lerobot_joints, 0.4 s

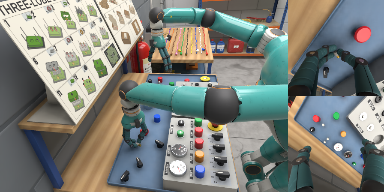R joints 126 56 -78 69 -77 100 83, 610 -187 1000, 0 0 -100, -74 67 0, 126, tips 0 -75 146, 12 74 147, -12 74 147. L joints 120 54 -98 63 -71 78 -110, 648 230 852, 0 0 -100, -78 -62 0, 2, tips 0 11 145, 12 -6 146, -12 -11 147. Torso joints 382. Base. Camera 460 786 1435, 20 -82 -54, -98 -19 -8
{"right_j1.pos": 125.6, "right_j2.pos": 56.3, "right_j3.pos": -78.0, "right_j4.pos": 68.6, "right_j5.pos": -76.7, "right_j6.pos": 99.9, "right_j7.pos": 83.5, "right_grip.pos": 100, "right_thumb_x.pos": 0.0, "right_thumb_y.pos": -74.9, "right_thumb_z.pos": 145.6, "right_index_x.pos": 11.5, "right_index_y.pos": 73.6, "right_index_z.pos": 146.7, "right_middle_x.pos": -11.5, "right_middle_y.pos": 73.7, "right_middle_z.pos": 146.7, "left_j1.pos": 119.7, "left_j2.pos": 54.4, "left_j3.pos": -97.8, "left_j4.pos": 62.8, "left_j5.pos": -71.4, "left_j6.pos": 78.4, "left_j7.pos": -110.3, "left_grip.pos": 2, "left_thumb_x.pos": 0.0, "left_thumb_y.pos": 10.7, "left_thumb_z.pos": 145.1, "left_index_x.pos": 11.5, "left_index_y.pos": -6.4, "left_index_z.pos": 145.7, "left_middle_x.pos": -11.5, "left_middle_y.pos": -11.3, "left_middle_z.pos": 147.2, "t1.pos": 381.6, "forward.pos": 0.0, "left.pos": 0.0, "turn_left.pos": 0.0}

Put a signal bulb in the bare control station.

{"right_j1.pos": 125.6, "right_j2.pos": 56.3, "right_j3.pos": -78.0, "right_j4.pos": 68.6, "right_j5.pos": -76.7, "right_j6.pos": 99.9, "right_j7.pos": 83.5, "right_grip.pos": 100, "right_thumb_x.pos": 0.0, "right_thumb_y.pos": -74.9, "right_thumb_z.pos": 145.6, "right_index_x.pos": 11.5, "right_index_y.pos": 73.6, "right_index_z.pos": 146.8, "right_middle_x.pos": -11.5, "right_middle_y.pos": 73.6, "right_middle_z.pos": 146.8, "left_j1.pos": 121.0, "left_j2.pos": 55.3, "left_j3.pos": -99.3, "left_j4.pos": 67.0, "left_j5.pos": -74.4, "left_j6.pos": 76.0, "left_j7.pos": -102.6, "left_grip.pos": 0, "left_thumb_x.pos": 0.0, "left_thumb_y.pos": 8.3, "left_thumb_z.pos": 144.1, "left_index_x.pos": 11.5, "left_index_y.pos": -7.1, "left_index_z.pos": 145.9, "left_middle_x.pos": -11.5, "left_middle_y.pos": -7.3, "left_middle_z.pos": 146.1, "t1.pos": 381.6, "forward.pos": 0.0, "left.pos": 0.0, "turn_left.pos": 0.0}
